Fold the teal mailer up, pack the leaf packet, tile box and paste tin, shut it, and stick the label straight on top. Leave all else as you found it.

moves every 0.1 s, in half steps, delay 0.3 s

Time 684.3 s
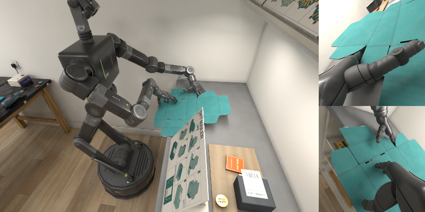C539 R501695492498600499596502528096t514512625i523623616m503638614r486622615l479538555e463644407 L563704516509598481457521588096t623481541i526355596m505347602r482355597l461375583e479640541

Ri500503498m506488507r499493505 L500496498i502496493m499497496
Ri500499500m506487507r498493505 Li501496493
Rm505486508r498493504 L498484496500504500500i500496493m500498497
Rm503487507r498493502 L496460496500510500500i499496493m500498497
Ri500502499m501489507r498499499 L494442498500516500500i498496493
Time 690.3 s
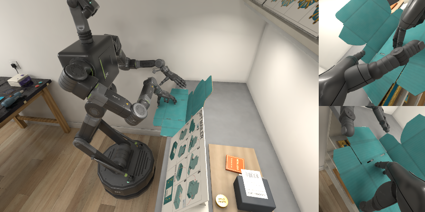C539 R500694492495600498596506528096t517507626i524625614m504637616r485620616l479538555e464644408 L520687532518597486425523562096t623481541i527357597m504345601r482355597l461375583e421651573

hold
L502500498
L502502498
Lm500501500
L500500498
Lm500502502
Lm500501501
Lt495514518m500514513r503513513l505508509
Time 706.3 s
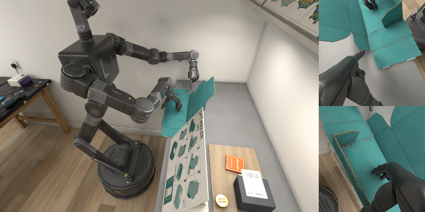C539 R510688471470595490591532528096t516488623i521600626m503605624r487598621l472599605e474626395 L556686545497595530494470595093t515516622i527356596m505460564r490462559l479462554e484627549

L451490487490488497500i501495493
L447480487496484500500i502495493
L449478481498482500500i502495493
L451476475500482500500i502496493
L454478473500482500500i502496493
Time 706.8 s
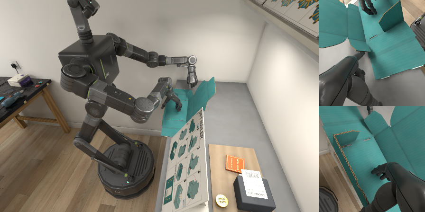C539 R511689471470595490591532528096t516488623i521600626m502605624r487598621l472599605e474626395 L551693538499599517494483598094t515516622i527355595m505460564r490462559l479462554e478635551

L456482469500482500500
L460486465500482502500i502496493
L465490458500482502500
L471496452500482500500i501498497
L479502449500482500500i500500501
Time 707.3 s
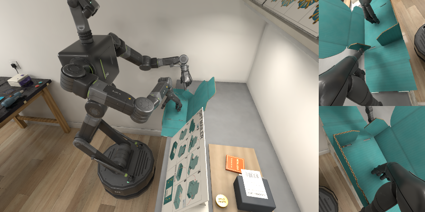C539 R510688471470595490591532528096t516488623i521600626m502605624r487598621l472599605e474626395 L538688532496599517476483596096t515516622i528350589m505460564r490462559l479462554e462646559

L487506449500482500500i499503505
L495508452500484500500i498506508
L499512458500486500500i498506508
L502508472500490500500i498507508
Li499509509
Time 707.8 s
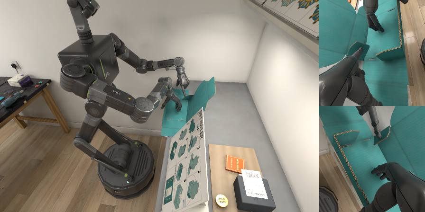C539 R510688471470595490591532528096t516488623i521600626m502605624r487598621l472599605e474626395 L532688520493599516461483590095t515516622i527351590m505460564r490462559l479462554e457651555

Li500507507
L500496500i501502502
L499482510500504500500i502495495
L497462520500508500500i503490489
L498444528500510500500i502488485
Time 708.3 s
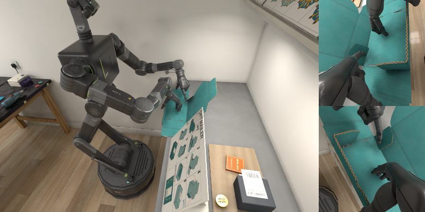C539 R510688471470595490591532528096t516488623i521600626m503605624r487598621l472599605e474626395 L533689515492599515456483588090t515516622i526363603m505460564r490462559l479462554e457652553

L500434528500512500500i501490486
L504424530502512500500i499495493
L504422528502510500500i498504506
L503444518500506502500i498507510
L500476506500504502500i499506509
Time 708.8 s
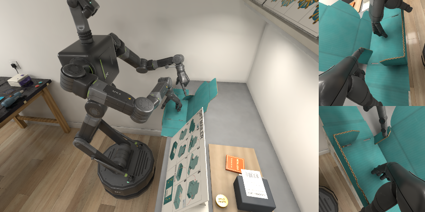C539 R510688471470595490591532528096t516488623i521600626m502605624r487598621l472599605e474626395 L532678521494599516463483591096t515516622i529349586m505460564r490462559l479462554e460647559

L500496500i500503504
hold
hold
Lt508498501i500502502m500503504r500503504l502502504
Lt521498500i498509509m500500509r500500509l501500508
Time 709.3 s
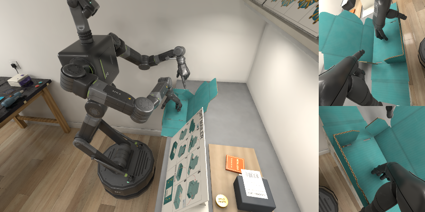C539 R510688471470595490591532528096t516488623i521600626m502605624r487598621l472599605e474626395 L533669525494598516467483593093t515516622i527356596m505460564r490462559l479462554e463644560

Lt521498500i497506507m501499511r500500510l501499508
Lt520499498i496515512m500498511r499499510l499499509
Lt520500496i498515512m499497511r498498510l498498509
Lt520500495i499516511m499496511r499497510l498498509
Lt519498494i499517509m500495511r499496511l499496509
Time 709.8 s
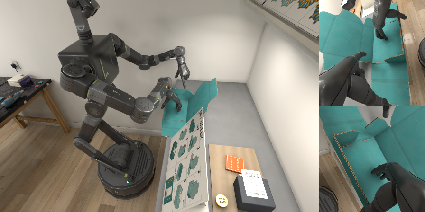C539 R510688471470595490591532528096t516488623i521600626m502605624r487598621l472599605e474626395 L533669525494598516467482593087t536514622i524363605m506460575r490463568l479463563e463644560

Lt519498493i499517508m500493511r500495510l500495509
Lt518498491i499518506m500492510r500494510l500494508
Lt518497490i499517504m500491510r500493510l500493508
Lt516496490i499513502m500490509r500492510l500493507
Lt514496490m500489509r500491509l500495506
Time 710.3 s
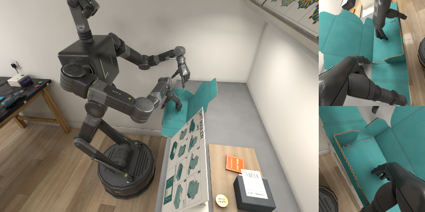C539 R510688471470595490591532528096t516488623i521600626m502605624r487598621l472599605e474626395 L533669525494598516467483593076t565513613i522389621m505454591r488459584l477459577e463644560

Lt514495488m499488508r500489509l500497505
L499502490492504500500t512496489m499487507r500489508l500498504e499510490
L498510474480514501500t510496490m500486506r500488507l500498504
L494518462472520502500t509496490m500487505r499487506l500498504
L495520458468524502500t510495488m500490504r499490505l501498504
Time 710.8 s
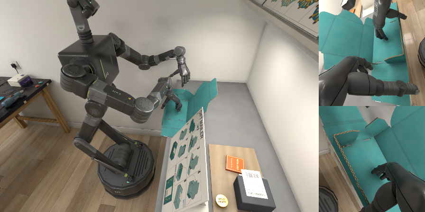C539 R510688471470595490591532528096t516488623i521600626m502605624r487598621l472599605e474626395 L533669525494598516467483593069t591506597i521407625m505438607r489445600l477450588e463644560

L496520460466524502500t510495487m500494504r500493504l501498504
L497518458466524502500t509494486m500496504r500495504l500498504
L497518458468524502500t509492485m500496504r500496504l500497504
L497520458468524502500t508492484m500495503r500496504l500497504
L496520460468522502500t506493484m500495503r500495503l500496504
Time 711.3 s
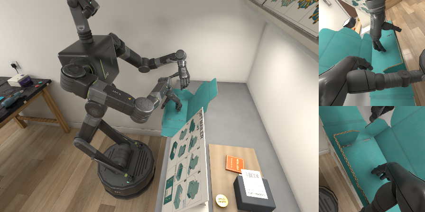C539 R510688471470595490591532528096t516488623i521600626m502605624r487598621l472599605e474626395 L532673515493600494483505598071t608499577i521408625m504419616r488428611l478446595e463648555

L497522458466522502500t506492483m500495503r500495503l502496503
L498528460468522502500t504492484m500495503r500495503l503495503
L498538464474520500500m500495502r500495503l504495503
L498548474482514501500m500495502r500495502l504496502
L497550486490508499500r500495502l503495502
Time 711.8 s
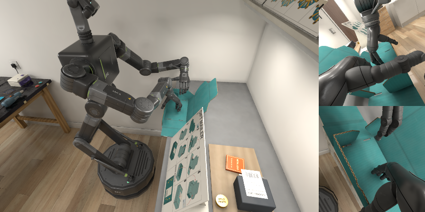C539 R510688471470595490591532528096t516488623i521600626m502605624r487598621l472599605e474626395 L531678504488594467503534594062t621487552i521408625m504411622r488420617l474440602e466649547

L498544496m500498501r500495502l503495502
L498532498r500496501l503495502
L500522500r500498501l503495501
L500516500l502494501
L496514500l502494501
